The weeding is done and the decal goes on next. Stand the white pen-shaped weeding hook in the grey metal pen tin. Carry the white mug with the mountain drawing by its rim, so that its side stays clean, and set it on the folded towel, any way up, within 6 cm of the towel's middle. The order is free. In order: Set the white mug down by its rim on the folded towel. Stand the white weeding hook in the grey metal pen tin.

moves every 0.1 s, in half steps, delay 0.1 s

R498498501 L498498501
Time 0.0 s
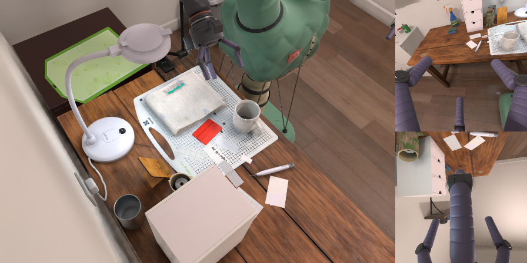C558 R518661394536557426566541563102e534554470 L655663422440536429421481558102e673570515

R500500500501496502500
R505502496504492505494
R512508493509482508500 L500496503
R520514486514474514487 L500496503
R524520482518466519500
R529524478518462521491
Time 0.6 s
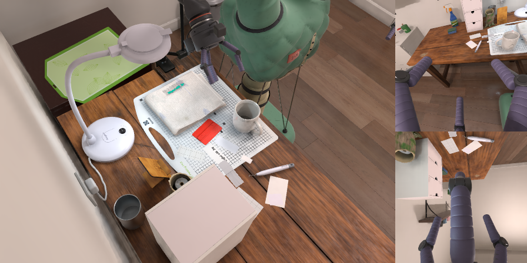C558 R520662392539561431559540570089e532554469 L655663422440536429421481558102e673570515

R535528476518460524500
R537532472516458526491
R542538470516458528500
R547542469514458530491
R554550468510460531500
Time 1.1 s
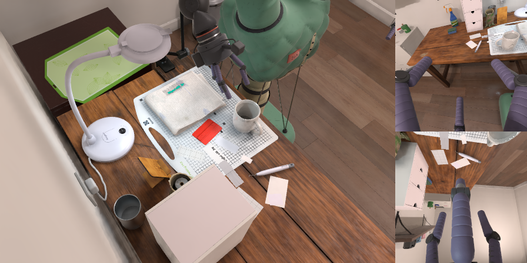C558 R526669387544575451531538587073e525555466 L655663422440536429421481558102e673570515

R560556468507460533492
R566564473501462536500
R573572481498464538491
R574578498494466539500
R575582518491468539496
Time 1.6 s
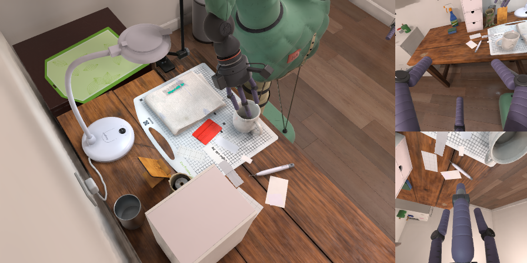C558 R538681381536587466498537593050e519558455 L655663422440536429421481558102e673570515

R569578544487468540500
R561570569487468540500
R549558592484468540500
R539544608484470540500
R526532612484470537500
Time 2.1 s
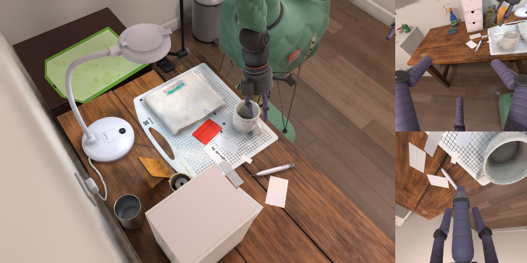C558 R551696389519592466468539587046e521562446 L655663422440536429421481558102e673570515

R518524605486474533500e519516513
R511522585488478526500e516518510
R506524560491482521500e516524500
R502522537495488512500
R501514517
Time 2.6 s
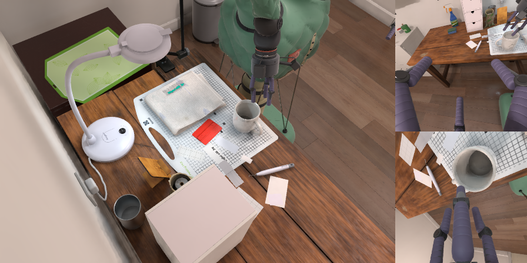C558 R555702408506591459446538575046e524565447 L655663423440536429421481558102e673570515

hold
hold
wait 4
R498496504
hold
hold
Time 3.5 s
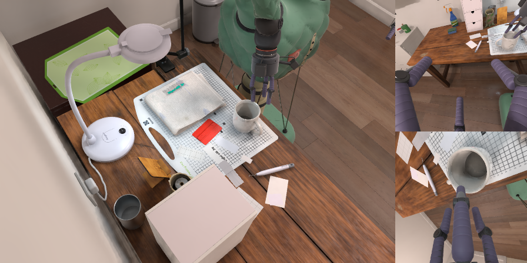C558 R555704410505591458443537573046e525567447 L655663422440536429421481558102e673571515

R498496501
hold
hold
R498500501
R499510498
R499524496498500501500
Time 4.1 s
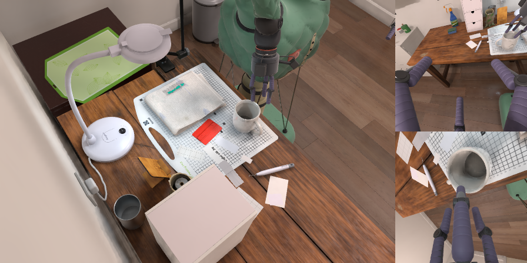C558 R555704410505591458443537573046e525567447 L655663422440536429421481558102e673571515

R501540492
R501550492500500503496
R501552492
R499546493500500500492
R500538494
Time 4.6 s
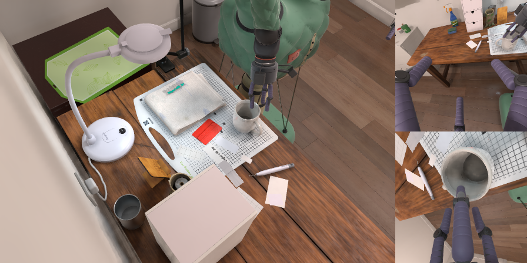C558 R556713408504591458442536573044e527573440 L655663422440536429421481558102e673570515

R499528496
hold
hold
hold
R500498503500500500462
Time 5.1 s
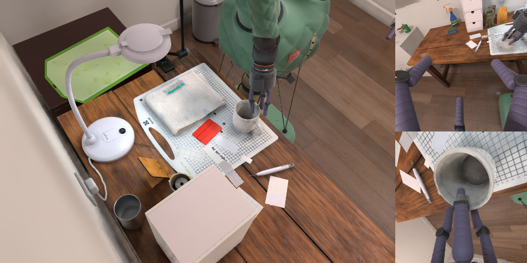C558 R556718407504591458443536573038e528579435 L655663422440536429421481558102e672570515

hold
hold
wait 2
R498498501
hold
hold
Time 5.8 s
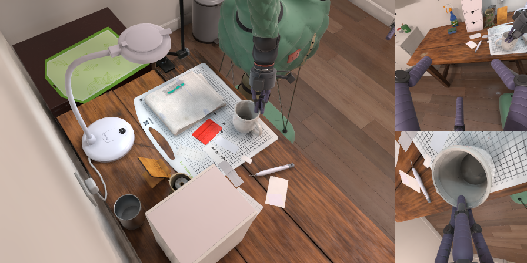C558 R556718407504591458443536573010e528579435 L655663422440536429421481558102e673570515

R498494501
R498484501
R497468503
R493446504
R487432506
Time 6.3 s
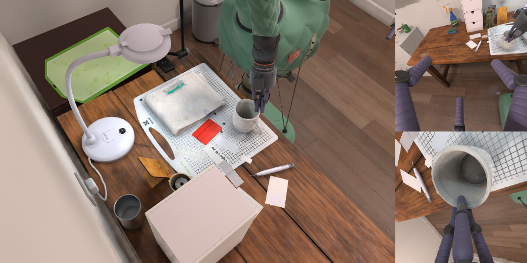C558 R556715407504591458443536573009e527578436 L655663422440536429421481558102e672570515

R482434510
R479446510
R484466509
hold
hold
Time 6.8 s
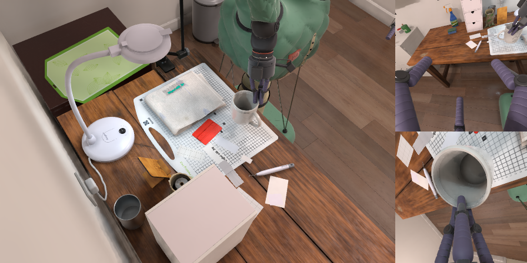C558 R553706408504591458443536573009e524568446 L655663422439536429421481558102e673571515

hold
hold
R493496485498506501500
R486496470498512501500
R460498455500522503500
R433502454500530503500
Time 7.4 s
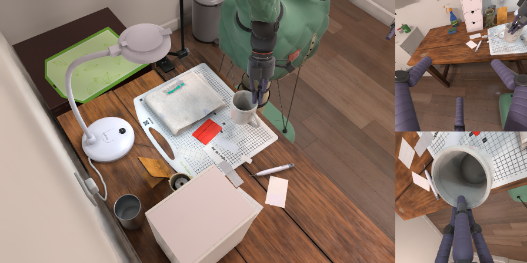C558 R552705407503591458444537575009e524568446 L655663422440536429421481558102e673570515

R403502474498538501500
R379502499498544501500
R367498528498546501500
R365496548500548503500
R373496560500548503500
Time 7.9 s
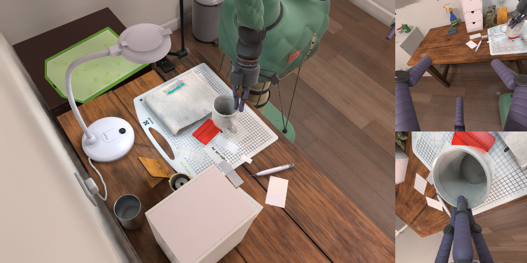C558 R534706402493591458464537586009e521568448 L655663422440536429421481558102e672570515

R382496565500546503500
R393496566500542503500
R403496565500540503500
R417502559501536502500
R430510554501530502500
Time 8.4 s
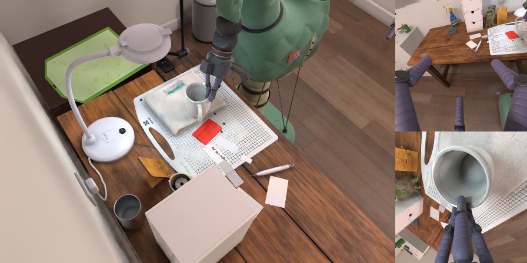C558 R511706413481591462491537592009e521567458 L655663422440536429421481558102e673571515

R453522540501522502500
R471532524500514503500
R487536513501508502500
R495532507500504500536
R498520504
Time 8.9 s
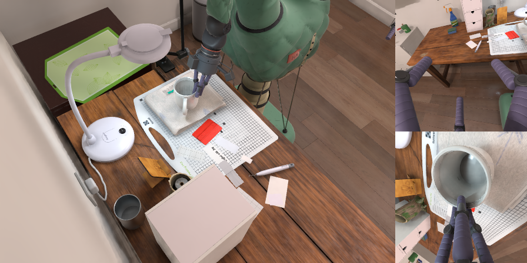C558 R502711419475591466504537593009e520570456 L655663422440536429421481558102e673571515

hold
hold
hold
hold
hold
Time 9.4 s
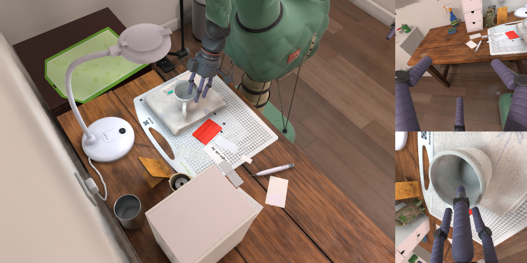C558 R502714419475591466505537593046e518573454 L655663422440536429421481558102e673571515

hold
R503480503
R507462499502502499500
R516442476502504490500
R530434449505504478500
R544444416506504466500
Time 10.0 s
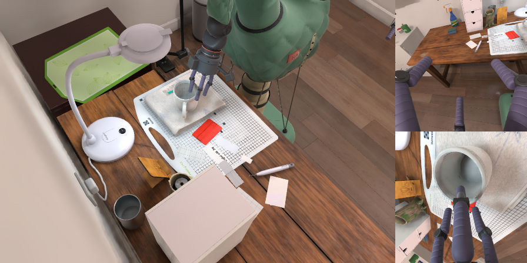C558 R503710419476591467506536593046e520569457 L655663422440536429421481558102e673571515

R557464394508504457500
R564488384508504454500
R567506384510502453500
R571518386511500454500
R575526390514496454500
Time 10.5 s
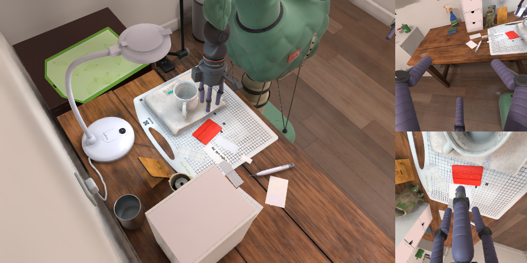C558 R513704400498596473517527595046e515563447 L655663422440536429421481558102e673571515

R581534391517496455500
R585540392520494455500
R590544396524494457500
R593546399528492458500
R594546403532494460500
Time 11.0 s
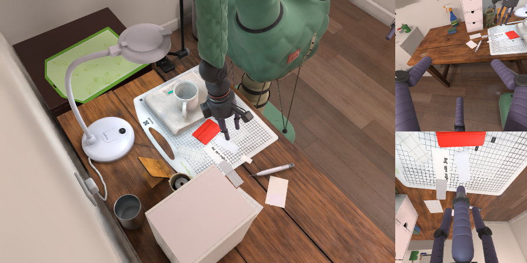C558 R528711379527595485520510597046e509573424 L655663422440536429421481558102e672570515

R594542403534494463500
R589536410534496469500
R579528420532498476500
R564524439528500484500
R546524461524500488500
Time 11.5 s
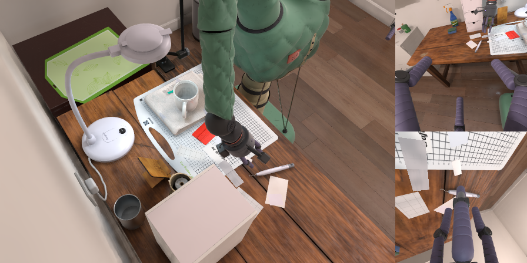C558 R546719360549587507516483597046e512592403 L655663422440536429421481558102e672570515

R527520480
hold
R506504498503500497500
hold
R501498502
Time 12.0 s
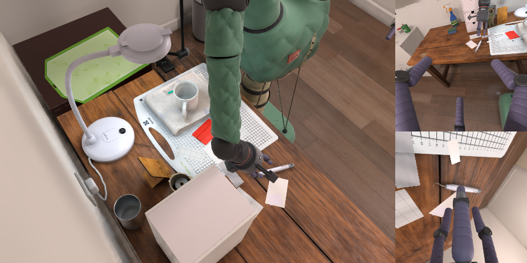C558 R552723355553583516515472595046e515601397 L655663422440536429421481558102e672570515

hold
hold
R503502503
R505510503498502501497
R509522505
R514534507
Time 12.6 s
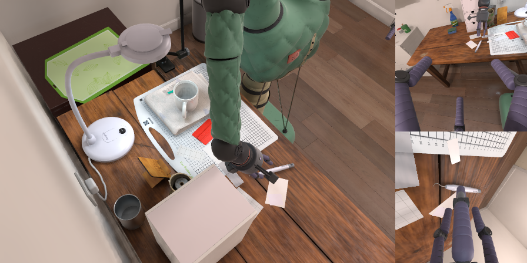C558 R553724355554583517515472595046e515602396 L655663422440536429421481558102e672570515

R515540508499502498496
R515542508499502498492
R511536507
R507532505
R505526503
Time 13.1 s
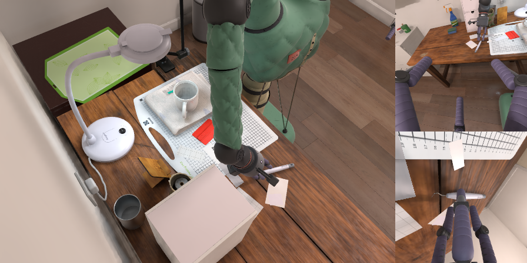C558 R555731356554583516516472595035e516607394 L655663422440536429421481558102e672570515

R503520503
R503512503
hold
R500504503498500501465
hold
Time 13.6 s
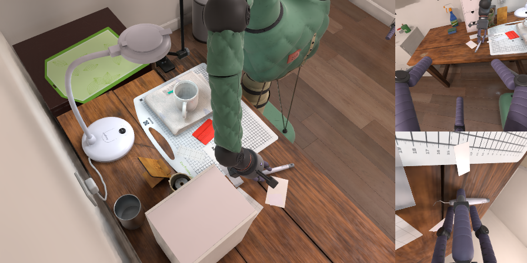C558 R556735356554583515516472595035e516610393 L655663422440536429421481558102e672570515

hold
hold
R501504502500500500500
hold
R503500503
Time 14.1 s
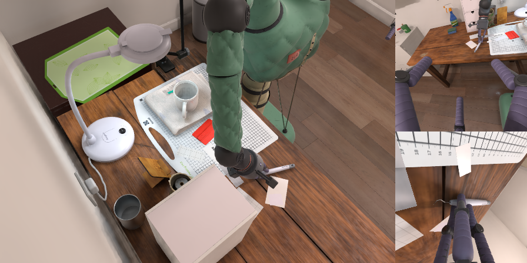C558 R555735356554583515516472595016e516610393 L655663422440536429421481558102e672570515

hold
hold
R501480504
R498456504496502501500
R487422506487506506500
R471396509476510512500
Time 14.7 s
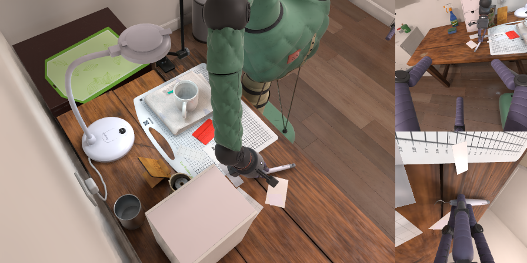C558 R555733356554583514517473595015e516609393 L655663422440536429421481558102e672570515

R449380511467512517500
R432374513462514524500
R414376510462512529500
R404380507465510532500
R393384501467508535500
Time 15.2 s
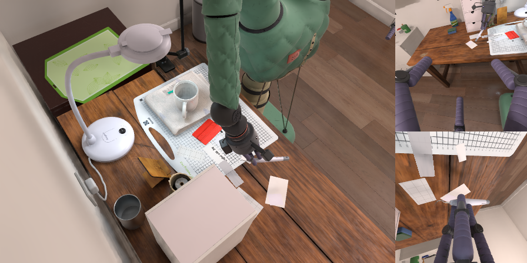C558 R544710357542590490527498596015e513584409 L655663422439536429421481558102e672570515

R387390496471506537500
R379396487474504540500
R374402480478502542500
R371408470480500545500
R368414464483498545500
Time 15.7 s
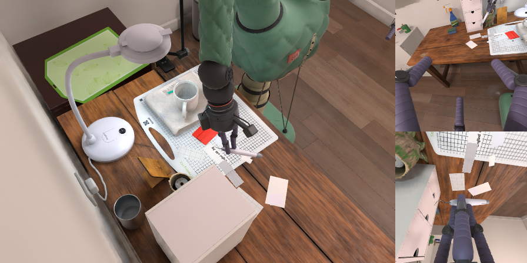C558 R521690355518594471527523593015e513567428 L655663422439536429421481558102e672570515

R363420455485496547500
R361428450487494547500
R360436442489492549500
R358444436491490549500
R358454431493488548500
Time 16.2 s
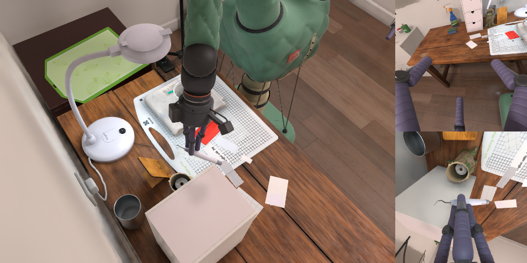C558 R496676346491592462513539591015e512562434 L655663422440536429421481558102e672570515

R357462427494486549500
R358474424496484548500
R361486421497484549500
R362502420499482548500
R368516420500480547500
